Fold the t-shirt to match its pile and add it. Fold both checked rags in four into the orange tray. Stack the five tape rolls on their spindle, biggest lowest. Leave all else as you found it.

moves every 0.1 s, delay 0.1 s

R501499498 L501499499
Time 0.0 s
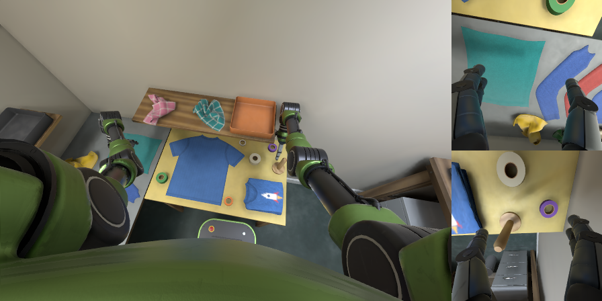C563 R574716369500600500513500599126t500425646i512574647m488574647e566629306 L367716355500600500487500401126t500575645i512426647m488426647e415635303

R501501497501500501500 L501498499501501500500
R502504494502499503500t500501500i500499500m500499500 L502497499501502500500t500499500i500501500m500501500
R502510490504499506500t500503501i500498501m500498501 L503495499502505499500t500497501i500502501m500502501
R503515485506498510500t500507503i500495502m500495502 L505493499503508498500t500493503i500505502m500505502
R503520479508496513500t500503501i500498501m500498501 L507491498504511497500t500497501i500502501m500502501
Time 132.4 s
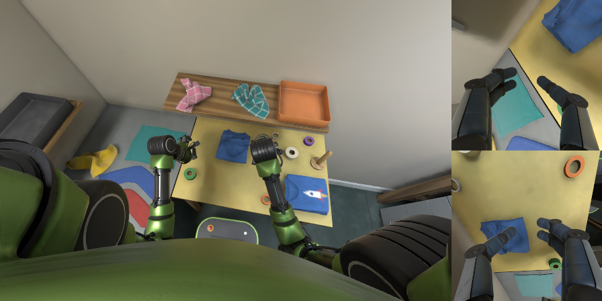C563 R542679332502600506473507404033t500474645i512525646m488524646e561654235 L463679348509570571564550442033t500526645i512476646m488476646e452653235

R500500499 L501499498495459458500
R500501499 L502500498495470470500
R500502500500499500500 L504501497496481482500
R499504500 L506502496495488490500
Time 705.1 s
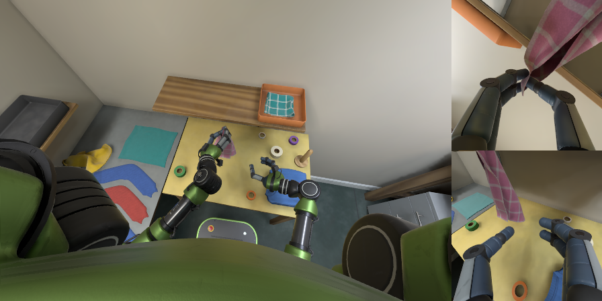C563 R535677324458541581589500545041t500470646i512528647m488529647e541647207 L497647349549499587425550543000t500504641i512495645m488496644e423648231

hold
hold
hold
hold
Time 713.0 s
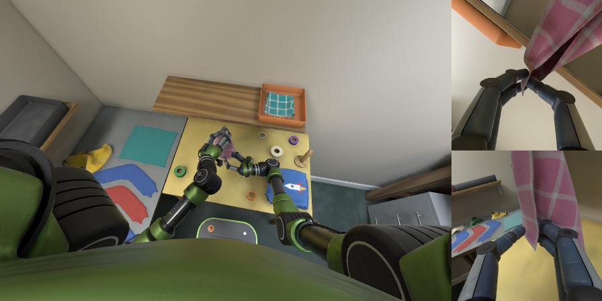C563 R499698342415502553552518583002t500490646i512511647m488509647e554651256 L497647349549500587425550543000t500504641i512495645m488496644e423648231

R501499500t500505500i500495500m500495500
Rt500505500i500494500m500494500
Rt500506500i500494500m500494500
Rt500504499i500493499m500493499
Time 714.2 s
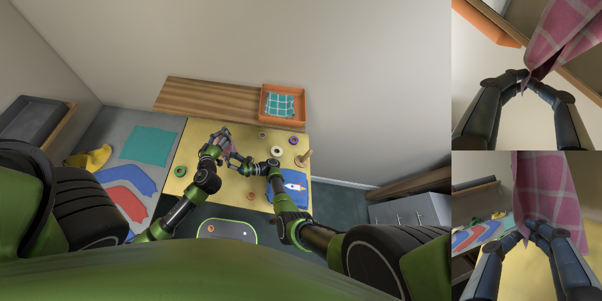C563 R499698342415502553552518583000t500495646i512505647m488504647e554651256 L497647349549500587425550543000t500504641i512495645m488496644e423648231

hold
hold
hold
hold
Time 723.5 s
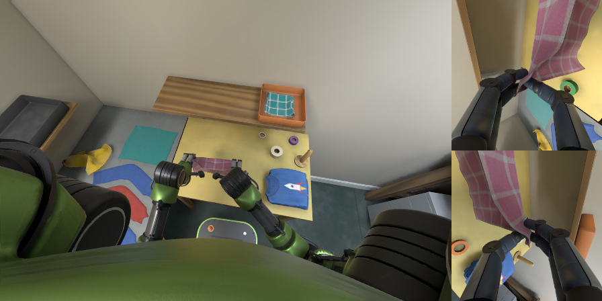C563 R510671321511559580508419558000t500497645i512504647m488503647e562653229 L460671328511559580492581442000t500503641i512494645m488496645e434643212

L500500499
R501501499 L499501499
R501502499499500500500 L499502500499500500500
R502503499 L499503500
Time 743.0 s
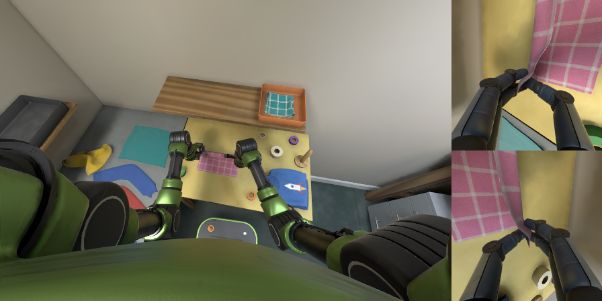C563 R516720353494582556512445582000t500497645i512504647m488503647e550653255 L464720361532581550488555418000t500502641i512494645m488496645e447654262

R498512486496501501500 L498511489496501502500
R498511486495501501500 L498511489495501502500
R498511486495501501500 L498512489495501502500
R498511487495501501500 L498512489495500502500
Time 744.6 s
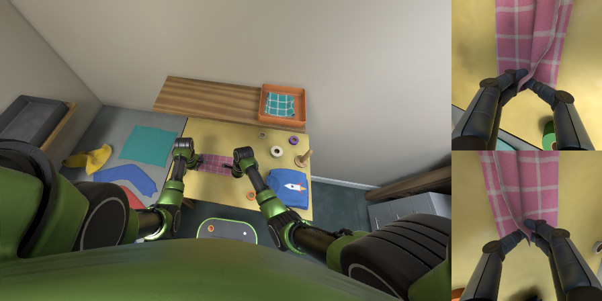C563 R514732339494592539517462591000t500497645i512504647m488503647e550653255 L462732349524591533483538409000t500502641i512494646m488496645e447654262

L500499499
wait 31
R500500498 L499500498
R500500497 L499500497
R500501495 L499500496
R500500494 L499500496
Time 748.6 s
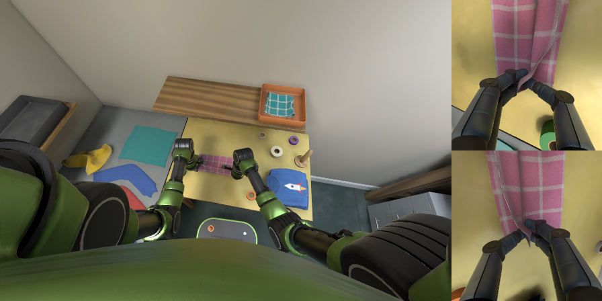C563 R513733337495592539516462591000t500497645i512504647m488503647e550653254 L461733347524591533483537409000t500502641i512494646m488496645e447654261

hold
hold
R500499497t500519489i500483491m500482491 L499498498t500489494i500513493m500510494
R500498496t500511494i500490494m500490494 L499497496t500497499i500506497m500503498
R500497494t500492500i500506499m500507499 L499497494t500514503i500491500m500489501
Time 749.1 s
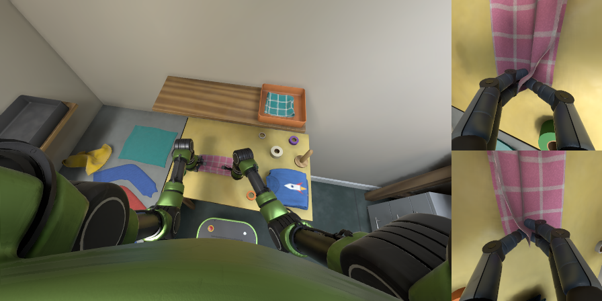C563 R513733336494592539517462591000t500497645i512505647m488504648e550653253 L461733347524591533483537409000t500502641i512493646m488496645e447654260

R500496493t500495501i500502499m500503499 L499497493t500512504i500493501m500491502
R500496493t500485501i500511499m500512499 L499496494t500522504i500484501m500482501
R499496494t500492501i500505500m500506500 L499495494t500509502i500493501m500492501
R499496495t500488500i500512500m500512500 L499495495t500512501i500489500m500488500
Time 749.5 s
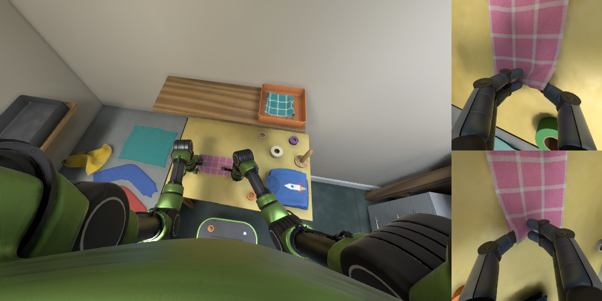C563 R513732335495592539517462591009t500486645i512512646m488512646e551654251 L461732345524591533483537409022t500520645i512482647m488481646e447654259

R499495495t500497500i500504500m500504500 L499495495t500503500i500496500m500496500
R500495495t500490500i500511500m500511500 L499495495t500508500i500492500m500492500
R500495495t500496500i500504500m500504500 L500495495t500503500i500496500m500497500
R500495495t500489500i500511500m500512500 L500495495t500507500i500493500m500493500
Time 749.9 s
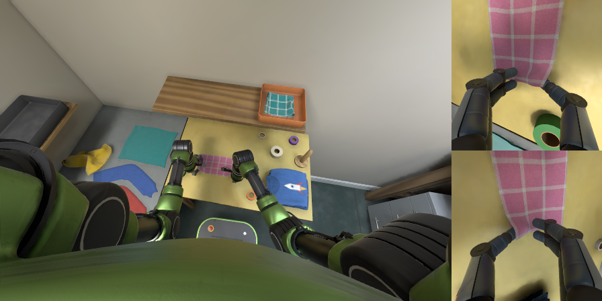C563 R513730333495592539517462591025t500478645i512521646m488521646e551654250 L460730344524591533483537409035t500527645i512475646m488475647e447654257

R499495495t500497500i500504500m500504500 L500495496t500503500i500496500m500496500
R499495495t500490500i500511500m500511500 L499495495t500506500i500493500m500493500
R499494495t500497500i500504500m500503500 L499494495i500496500m500496500
R500494495t500491500i500509500m500509500 L499494495t500506500i500494500m500494500
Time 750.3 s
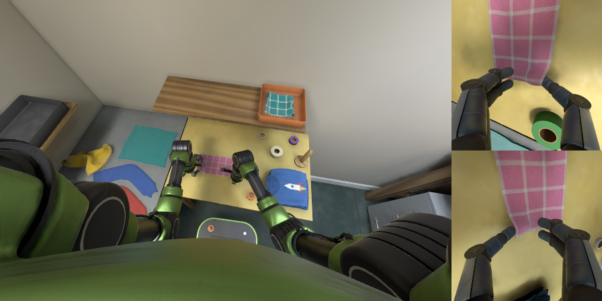C563 R511727332495592539518462591042t500470646i512529647m488529647e549653248 L459727343524591533482537409046t500532646i512469646m488469647e445653256

R500494496t500497500i500503500m500503500 L500494496t500504500m500497500
R500494496t500492500i500508500m500508500 L500494496t500506500i500494500m500494500
R499495496t500494500 L500494496
hold
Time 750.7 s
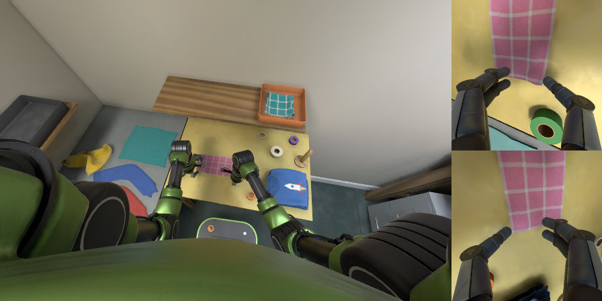C563 R511725330495592539518462591057t500462646i512536647m488536647e550653246 L459725342524591533482537409058t500538646i512463646m488463647e445653254

R500498498
L500499498
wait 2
R500499499
hold
R502497499500501501500 L500498499499498500500
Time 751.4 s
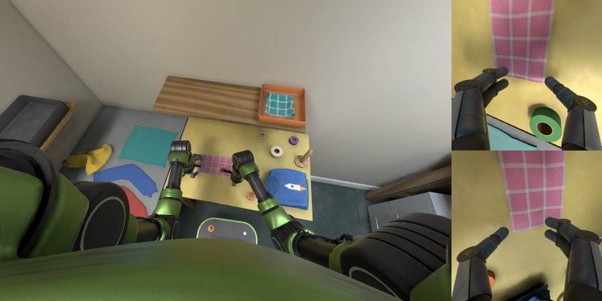C563 R511725330495592539518462591059t500461646i512538647m488537647e550653246 L459725341524591533482537409059t500539645i512462646m488462647e445653254

R505495499500503503500 L501495499499495501500
R509491500501505505500 L503492500498491502500
R513488501501506507500 L506489500497488503500
R517483501502508510500 L509487501495485503500
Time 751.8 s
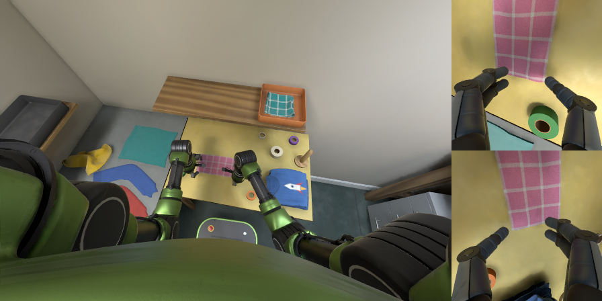C563 R514724331492592539522463590059t500461646i512538647m488537647e554654245 L461725341520592533490535407059t500539645i512462646m488462647e447655254

R520480501502510512500 L511486502494482504500t500499500i500501500m500501500
R522478501502511513500 L513487503493480504500
R523477501502512513500 L514489503493479504500
R522479500502511512500 L514493503494478503500
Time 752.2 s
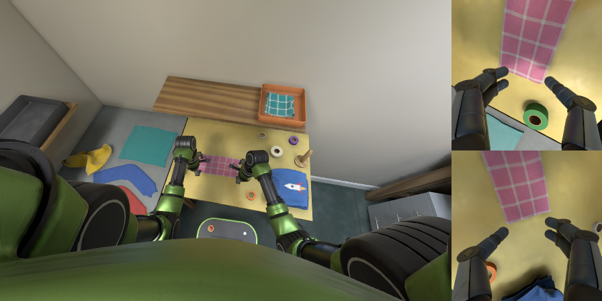C563 R520715331484589543540466585059t500461646i512538647m488537647e554653238 L463719342508596528510528404058t500538646i512463646m488463647e445653258

R519481500502511511500 L513496503494478502500t500499500
R517484499502510511500 L512498503494478501500
R516485499502510511500 L512499504495478500500
R515486498502510511500 L513499505495477499500
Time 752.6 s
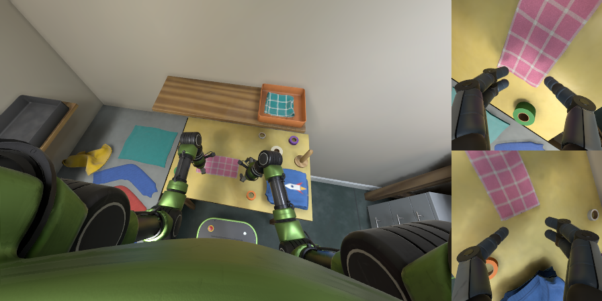C563 R525711331479586546552470580059t500461646i512538647m488537647e554653233 L467719343500597524530523407058t500538646i512463646m488463647e446653262

R515485498502510511500 L513500505495477499500
R515485498502510510500 L514500504495478498500i500501500m500501500
R515485498502510510500 L514500505495478498500t500499500
R515486499502509510500 L515500505495478499500t500496500i500503500m500503500
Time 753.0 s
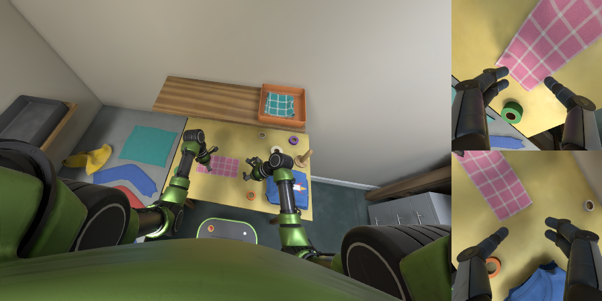C563 R530706331475582551564475573059t500461646i512538647m488537647e554653229 L471719345496598518553517417057t500538646i512463647m488463647e447652265

R514487498502509511500 L515500505495478499500t500499500i500501500m500501500
R513488498502509511500 L514500505495478499500
R512488498502510511500 L513500504495477499500m500501500
R511489498502510510500 L513500503495477499500
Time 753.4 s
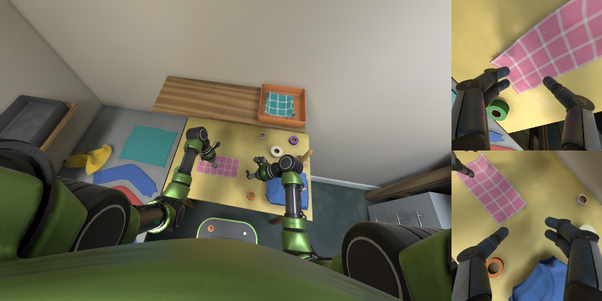C563 R534702331470578555574482565059t500461646i512538647m488537647e552653226 L475719347493599511572512432054t500536646i512465647m488464647e448652269

R510490498502510510500 L513500502495477498500
R509489498502509510500 L514503501496478497500
R510488498502509510500 L516506500497478496500t500499500
R510487497502509510500 L518512499498478496500i500501500
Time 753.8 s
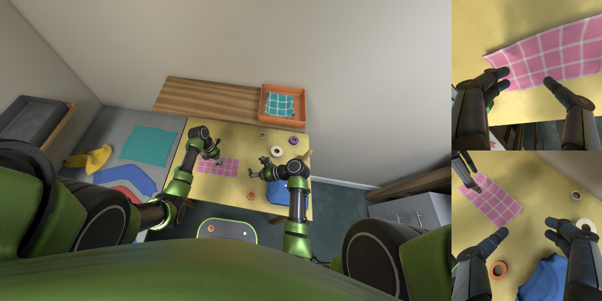C563 R537698331468573560582490557059t500461646i512538647m488537647e550652223 L480720347493600504587508451054t500536646i512465647m488465647e449651270

R509488497502509509500 L518516498498478496500
R507490498502508509500 L515519498499480496500
R505493498501507508500 L513518498499482496500t500499500
R503496498501505506500 L509515499500486497500i500501500m500501500
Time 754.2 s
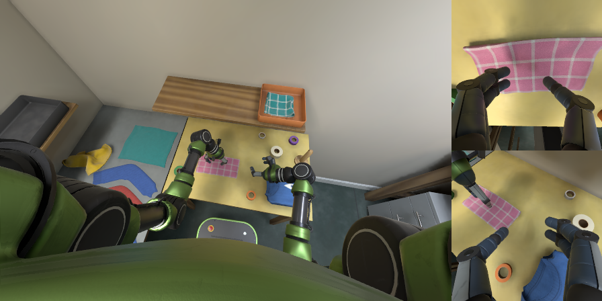C563 R540695330466569564587497549059t500461646i512538647m488537647e548652220 L485726347497600501596503473053t500536646i512465647m488465647e449652270

R501498499501504504500 L506511499500490497500
L503507499500494498500
R500499499
hold
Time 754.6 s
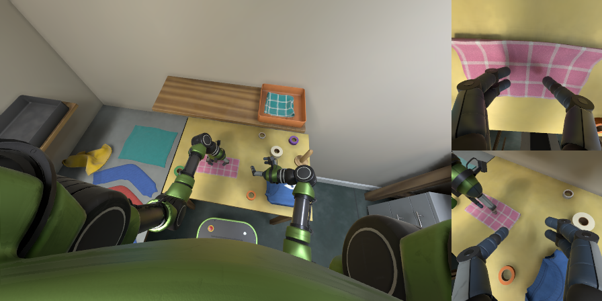C563 R540695330466567566589500546059t500461646i512538647m488537647e548651219 L487729347499600500598500482052t500535646i512466647m488466647e449652269

R500499499
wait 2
L500502499501500501500
L501505499
L501507499
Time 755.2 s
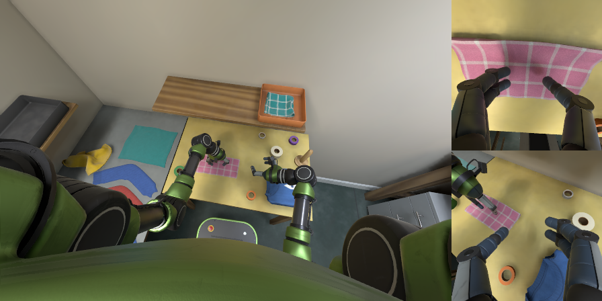C563 R540694330466567566589500546059t500461646i512538647m488537647e548651219 L487730347499600501598501482052t500535646i512466647m488466647e449652269

L501507499
L500507500
L500506500
L499505500
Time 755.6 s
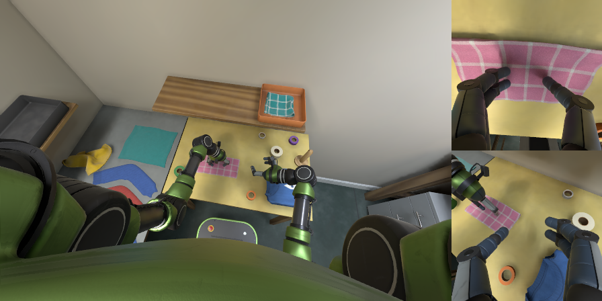C563 R540694330466567566589500546059t500461646i512538647m488537647e548651219 L487732347499600501598501482052t500535646i512466647m488466647e449652270

L499504499
hold
L500502499
hold
hold
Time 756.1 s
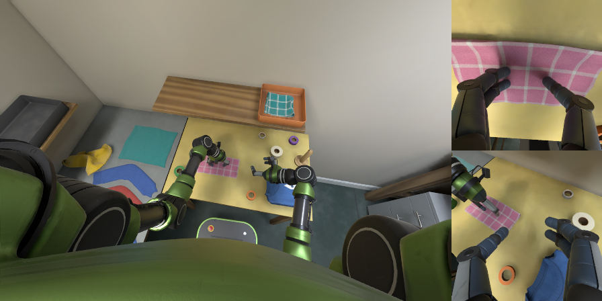C563 R540694330466567566589500546059t500461646i512538647m488537647e548651219 L487733347499600501598501482052t500535645i512466647m488466647e449651270

Lt500501500
hold
hold
L499502499
L500503498
hold
hold
L499503499500500501500
hold
hold
Lt500501501
Lm500501500
hold
Lt500502501
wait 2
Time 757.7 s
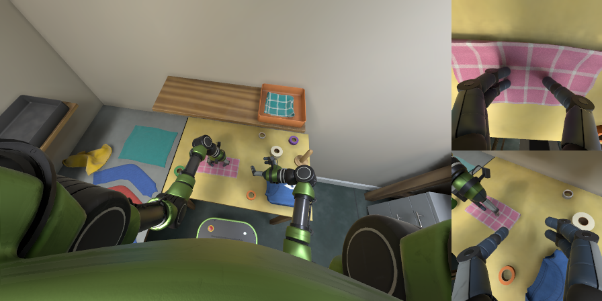C563 R540694330466567566589500546059t500461646i512538647m488537647e548651220 L487733348499600501598501482052t500535646i512466647m488466647e449651271

L500503498500500500500
hold
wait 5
L499503499500500500500
hold
